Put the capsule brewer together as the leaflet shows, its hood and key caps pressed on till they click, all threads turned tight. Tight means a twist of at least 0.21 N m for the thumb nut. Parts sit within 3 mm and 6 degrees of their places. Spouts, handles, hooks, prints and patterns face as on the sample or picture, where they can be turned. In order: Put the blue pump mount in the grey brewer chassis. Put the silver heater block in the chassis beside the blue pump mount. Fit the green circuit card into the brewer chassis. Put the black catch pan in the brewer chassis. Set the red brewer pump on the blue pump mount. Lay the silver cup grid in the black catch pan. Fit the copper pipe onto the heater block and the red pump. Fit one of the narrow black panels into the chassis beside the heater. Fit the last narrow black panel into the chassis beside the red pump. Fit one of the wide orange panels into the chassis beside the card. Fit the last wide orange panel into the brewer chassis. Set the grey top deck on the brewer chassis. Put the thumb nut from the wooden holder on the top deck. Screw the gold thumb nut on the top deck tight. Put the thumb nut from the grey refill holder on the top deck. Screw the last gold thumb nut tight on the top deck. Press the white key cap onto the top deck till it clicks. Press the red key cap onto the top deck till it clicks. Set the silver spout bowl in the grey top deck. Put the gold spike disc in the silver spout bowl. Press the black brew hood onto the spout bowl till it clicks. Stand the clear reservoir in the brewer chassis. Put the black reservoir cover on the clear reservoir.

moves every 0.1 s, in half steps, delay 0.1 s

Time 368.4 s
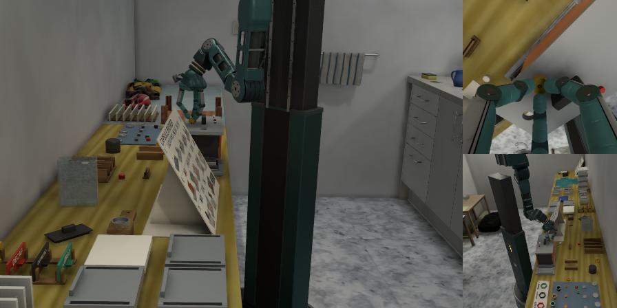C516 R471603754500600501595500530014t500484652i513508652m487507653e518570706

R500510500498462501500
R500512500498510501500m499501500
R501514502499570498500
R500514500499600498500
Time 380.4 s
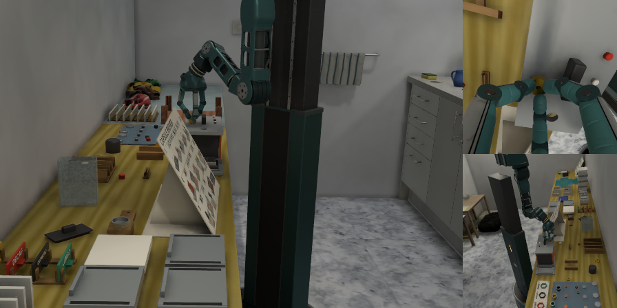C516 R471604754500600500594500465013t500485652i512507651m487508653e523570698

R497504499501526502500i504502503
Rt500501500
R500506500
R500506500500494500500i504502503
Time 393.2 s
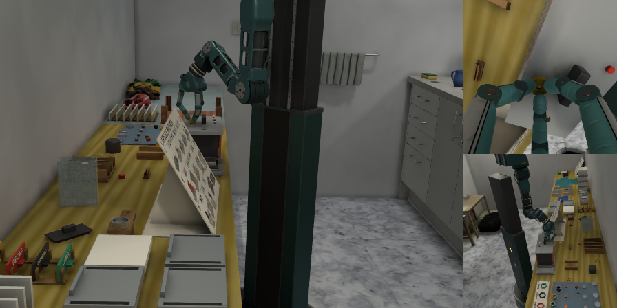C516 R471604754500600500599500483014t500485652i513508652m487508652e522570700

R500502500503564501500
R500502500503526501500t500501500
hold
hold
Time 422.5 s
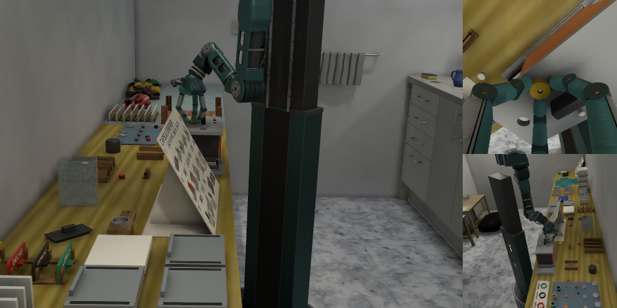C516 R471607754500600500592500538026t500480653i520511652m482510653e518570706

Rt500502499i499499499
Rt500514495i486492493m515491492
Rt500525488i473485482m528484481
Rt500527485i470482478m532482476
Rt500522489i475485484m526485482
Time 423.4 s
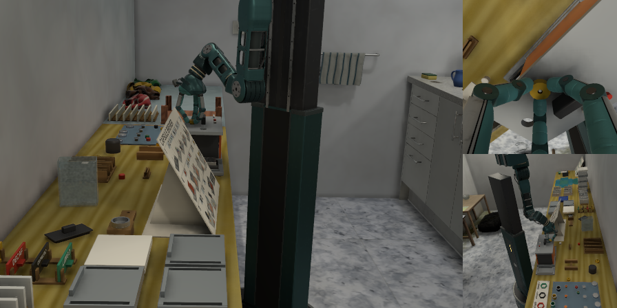C516 R471607754500600500596500526021t500482652i517510651m484509652e519570705

R503498501500546500500
R503498501502546499500
R500498500502538499500
hold
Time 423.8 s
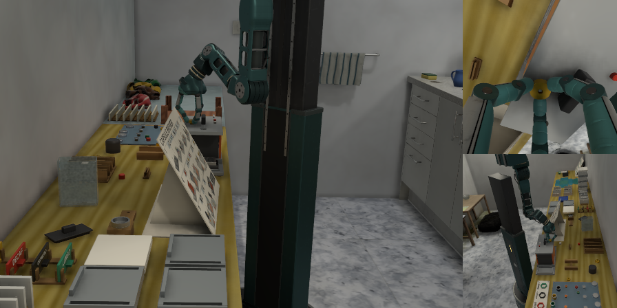C516 R471607754500600500600500496021t500482652i517510652m484509652e521570701

R505498503500508500500
hold
Rt500526484i464479472
Rt500514493i480488489m520489488
Rt500501500i499500500m501500500
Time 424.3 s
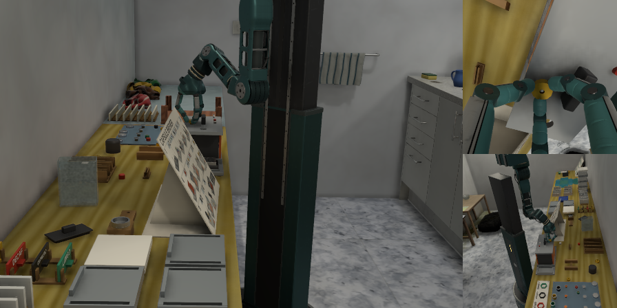C516 R470607754500600500600500491021t500484651i518511652m484509652e522570700

Rt500499500i501500500m499500500
R505500503t500499499i501501500m499501500
Rt500500499i501501500m499501500
Rt500499499i503501500m499501499
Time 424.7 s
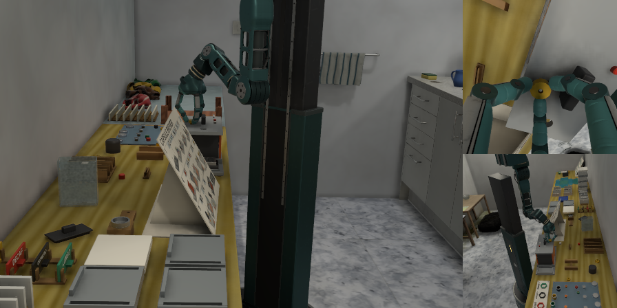C516 R470607754500600500599500490026t500480652i519511652m482510653e522570700

Rt500495500i506503500m495503499
Rt500494500i507504500m495503499
Ri508504500m496502500
Ri508505501
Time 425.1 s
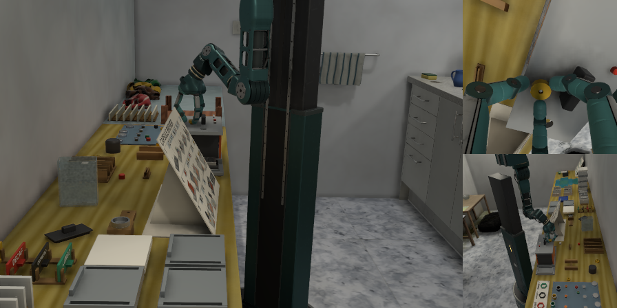C516 R470607754500600500599500489033t500475652i520512651m477513652e522570700

R504500501500484500500i508505502m500500501
R506500500500458500500i509505502
R504502501500440500500i507504502
R501502502500434500500t500500501i503502501
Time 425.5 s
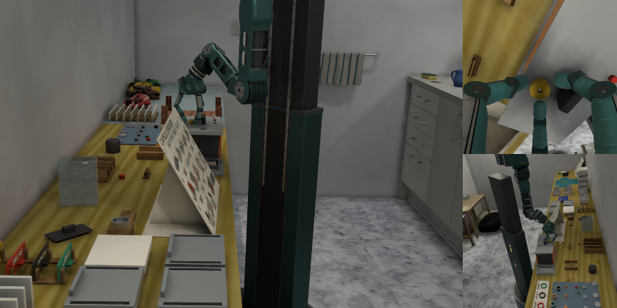C516 R471607754500600500600500509040t500473652i528516652m477513653e521570701

R498500501498448501500t500504501i497498500m505497500
R499500498498474501500i495497500
Rt500505500i495497500m505497500
Rt500506500i495497500m505497500
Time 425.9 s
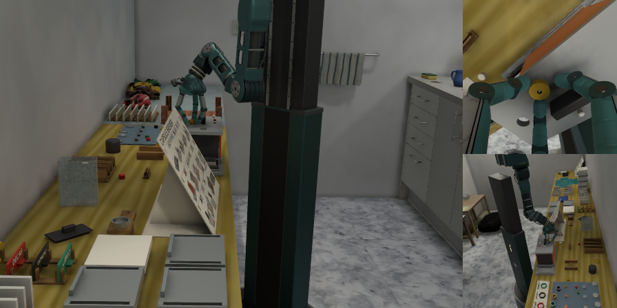C516 R471607754500600500592500538034t500477653i526515653m481511653e518570706

Rt500506500i495497500m505497500
Rt500501499i495497499m505497499
Rt500500499i495497500m501500499
R501500502i495497500
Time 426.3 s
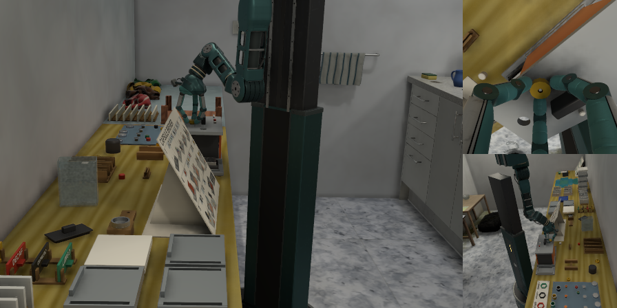C516 R471607754500600500592500538026t500479653i520512653m483510654e518570706

Ri495497500
Rt500507497i493496496m509495496
Rt500518492i481489488m523487487
Rt500524488i474485482m529483481
R498498501500510500500
R498498501500528500500t500525486i472484480m530482478
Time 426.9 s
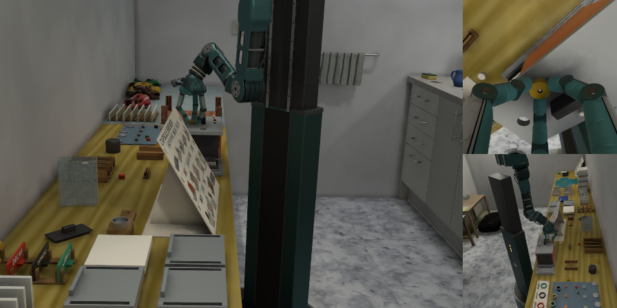C516 R471607754500600500593500537021t500480652i517510652m485509652e518570706

R501498502500540500500t500527484i469482476m533481474
R501498502502544499500t500525485i470483478m532481476
R500498500502544499500t500526484i469482477m533481474
R500498500500544500500t500529482i467481474m536479470
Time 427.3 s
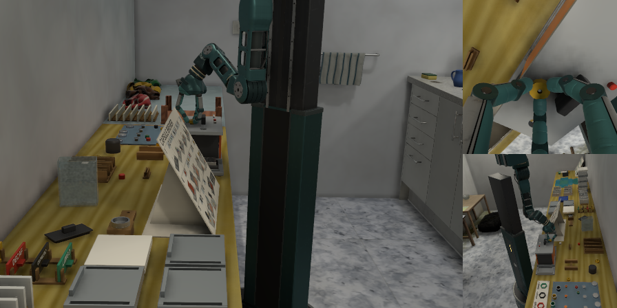C516 R471607754500600500600500510020t500481652i516509651m485509652e520570703

R501498502500536500500
Rm535479471
R499498503503508501500m534480472
R499498504
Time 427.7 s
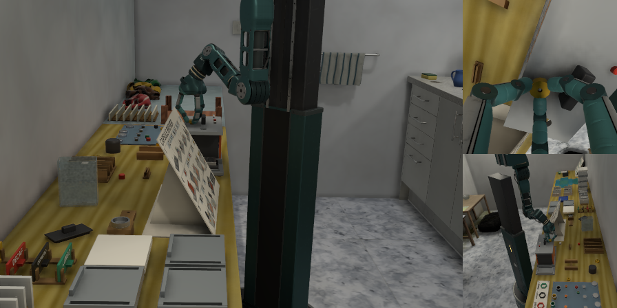C516 R471607754500600500600500491020t500481652i517510652m486508652e522570700

hold
Rt500515493i480489489m519489489
Rt500499500i499500500m501500500
Rt500499500i501500500m499500500
R501500504500502500500t500498500m499500500
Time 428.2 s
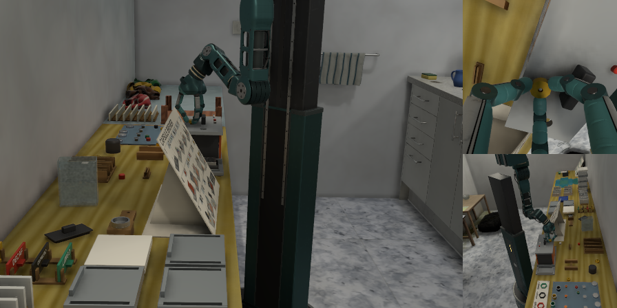C516 R471607754500600500600500490024t500480652i518511652m484509653e522570699

Rt500499500i502501500m500500499
Rt500498500i503502500m500500499
Rt500495500i506503500m495503499
Ri507504500m494504499
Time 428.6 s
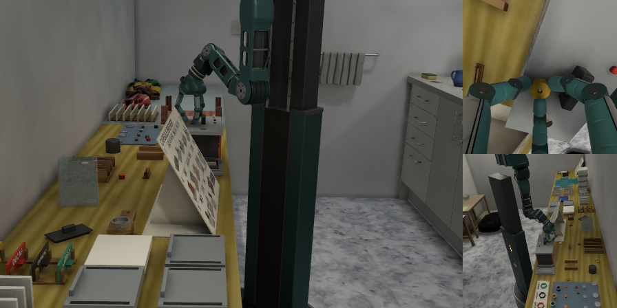C516 R471607754500600500599500490027t500477652i518511652m482511653e522570699

Rt500498500i508505500
R503500501i508505501m498501500
Ri508505502
Ri508505502
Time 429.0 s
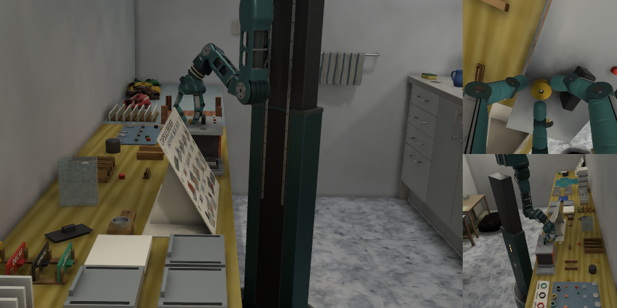C516 R470606754500600500599500490035t500474652i521512651m476514652e522570699

Rt500499500i508505502
Ri508505502
Ri508505503
R505492503
R505474503
R499462511500502500500
R488458523500504500500i497498499
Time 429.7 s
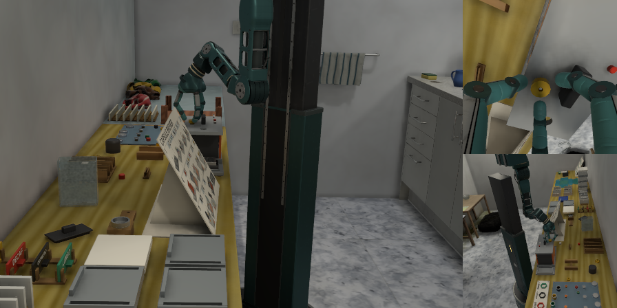C516 R471604754500600500599500490041t500473652i529517654m477513652e521570700

R474460542500508500500i494497498
R461466563498510501500
R455472577498512501500i496498499
R451476585500514500500i498499500
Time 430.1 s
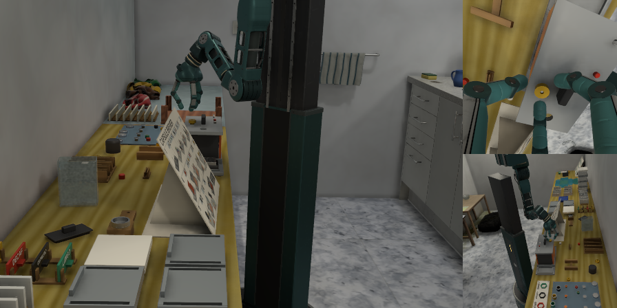C516 R466596763500600500599500484038t500473652i525514652m477513652e514569711

R452478587500516500500
R450480587501516502500
R450484587501514502500t500497500i503502500m497502500
R450486587502514499500
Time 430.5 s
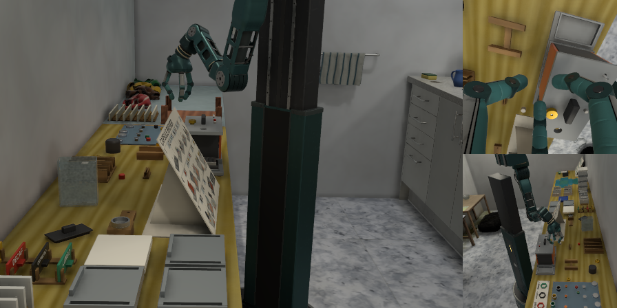C516 R455591782500600499596500473037t500473652i523513652m477513652e504564728

R450488587502516499500t500497500
R448488588502516499500
R450492587501516502500
R451498585501514502500
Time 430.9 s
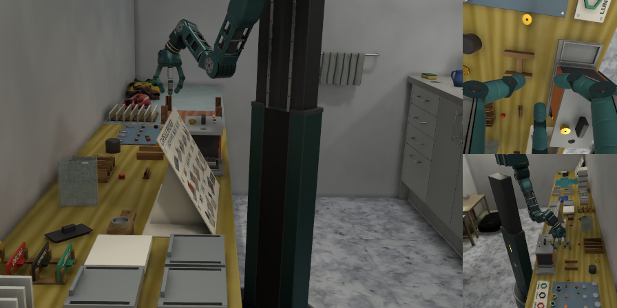C516 R444588801501600499593499463044t500470652i526515652m474515652e494554743

R459508576503514501500
R468518558504512501500
R480526536
R490528516503502501500
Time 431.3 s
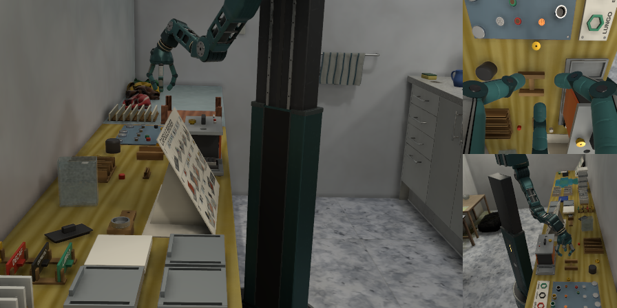C516 R435590817500600499588499453044t500470652i526515652m474515652e486543754

R497522505
hold
hold
R500500500500502500500
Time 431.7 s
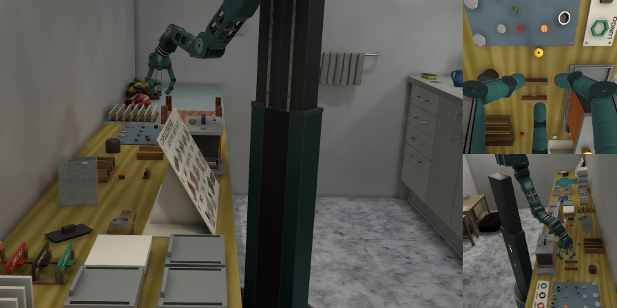C516 R434594819500600500588500453044t500470652i526515652m474515652e485541756

hold
hold
R500502500
R502510499e500512500
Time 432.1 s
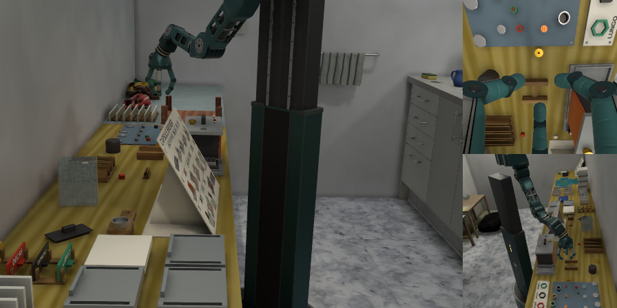C516 R434594819500600500588500452044t500470652i526515652m474515652e485541755

R502522499e500526500
R500534500e500538500
R500544500e500544500
R500552500e500546500
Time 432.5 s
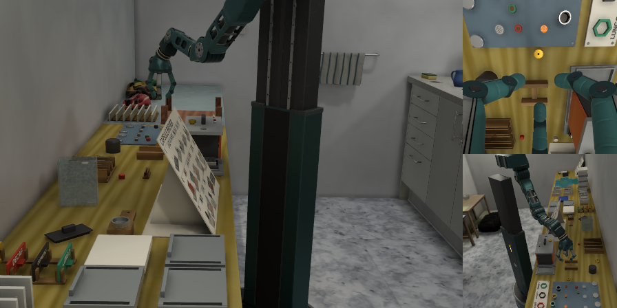C516 R434599819500600500588500452044t500470652i526515652m474515652e485546755

R500556500e502544499
R500550500e500542500
R499544498e500542500
R500538500e500542500
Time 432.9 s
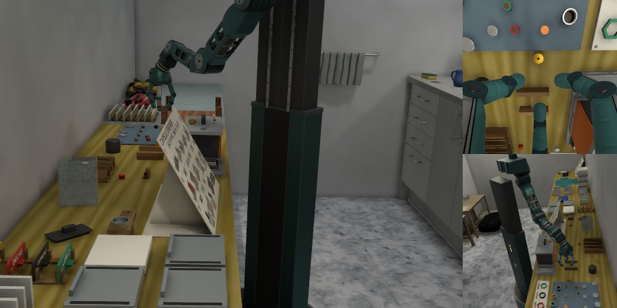C516 R434610819500600500588500452044t500470652i526515652m474515652e485555755

R500538500e500542500
R500540500e500542500
R500542500e500542500
R500542500e500544500
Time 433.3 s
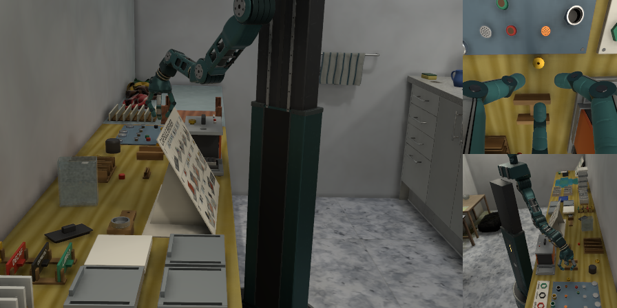C516 R434619819500600500588500452044t500470652i526515652m474515652e485564755

R500542500e500544500
R500542500e500544500
R500542500e500544500
R500544500e500544500
